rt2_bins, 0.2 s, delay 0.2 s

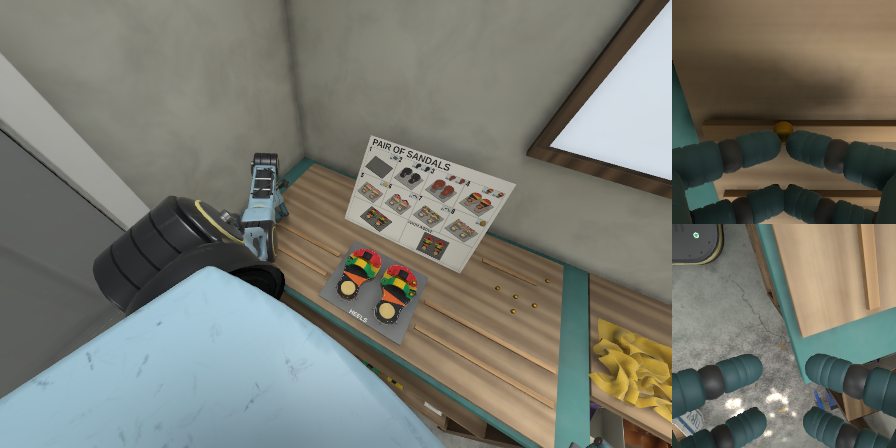R 343 -313 959, 17 1 -99, 99 -1 17, 22, tips 19 -19 109, 19 19 109, -19 19 109, -19 -18 109. L 300 601 883, -20 -5 -98, 25 -97 0, 2, tips 19 9 108, 19 -10 108, -19 -6 108, -19 6 108. Base. Head 47 53. Camera 103 55 1564, 41 44 -80, 73 -68 0

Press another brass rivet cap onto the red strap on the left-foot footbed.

0 128 128 128 128 128 128 205 128 128 128 128 128 128 128 128 128 128 128 128 135 110 136 128 128 100 255 128 127 128 128 130 127 128 129 127 128 127 127 128 128 128 128 128
